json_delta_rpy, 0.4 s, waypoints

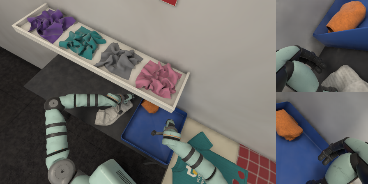R 561 -113 952, 0 0 -100, 100 0 0, 43, tips 12 11 105, 17 67 105, 3 67 105. L 652 167 830, 16 -7 -98, -89 43 -18, 40, tips 13 -13 105, 18 -65 106, 4 -66 105. Base. Camera 267 23 1776, 45 11 -89, 46 -88 12

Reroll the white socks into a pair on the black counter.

{"right": {"position": {"x": 0.1, "y": 0.4, "z": 0.4}, "thumb": {"thumb_x": 0.1, "thumb_y": -0.2, "thumb_z": 0.0}, "index": {"index_x": 0.0, "index_y": -0.5, "index_z": 0.0}, "middle": {"middle_x": -0.4, "middle_y": -0.6, "middle_z": -0.5}}, "left": {"position": {"x": -7.3, "y": 5.5, "z": 40.6}, "grip": 0.57, "thumb": {"thumb_x": 0.0, "thumb_y": 3.4, "thumb_z": 0.0}, "index": {"index_x": 0.0, "index_y": -3.5, "index_z": 0.0}, "middle": {"middle_x": 0.0, "middle_y": -2.2, "middle_z": 0.0}}, "base": {"forward": -0.1, "left": -0.2, "turn_left": 0.0}}
